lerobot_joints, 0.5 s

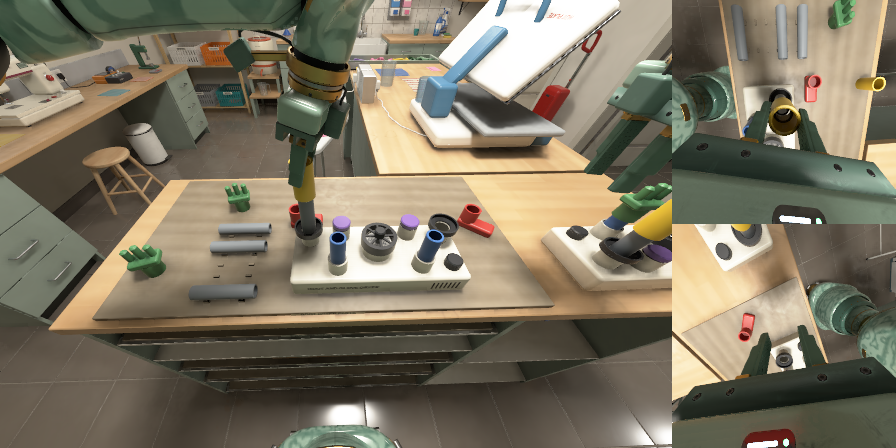R joints 151 66 -120 101 -116 138 -98, 414 -387 255, -8 1 -100, -98 19 8, 38. L joints 129 9 -98 85 -114 128 -78, 471 42 233, 7 25 -97, 96 -26 0, 36. Torso joints 293. Base. Camera 165 -3 429, 69 -2 -72, -3 -100 0
{"right_j1.pos": 150.7, "right_j2.pos": 65.8, "right_j3.pos": -119.6, "right_j4.pos": 101.2, "right_j5.pos": -116.4, "right_j6.pos": 137.5, "right_j7.pos": -97.6, "right_grip.pos": 35, "left_j1.pos": 128.7, "left_j2.pos": 8.7, "left_j3.pos": -98.4, "left_j4.pos": 84.9, "left_j5.pos": -114.3, "left_j6.pos": 127.8, "left_j7.pos": -77.9, "left_grip.pos": 33, "t1.pos": 292.7, "forward.pos": 0.0, "left.pos": 0.0, "turn_left.pos": 0.0}

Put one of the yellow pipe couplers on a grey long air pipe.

{"right_j1.pos": 150.7, "right_j2.pos": 65.8, "right_j3.pos": -119.6, "right_j4.pos": 101.3, "right_j5.pos": -116.4, "right_j6.pos": 137.5, "right_j7.pos": -97.6, "right_grip.pos": 35, "left_j1.pos": 124.3, "left_j2.pos": 9.5, "left_j3.pos": -97.4, "left_j4.pos": 87.9, "left_j5.pos": -117.2, "left_j6.pos": 126.3, "left_j7.pos": -74.1, "left_grip.pos": 28, "t1.pos": 293.0, "forward.pos": -0.1, "left.pos": 0.1, "turn_left.pos": 0.0}
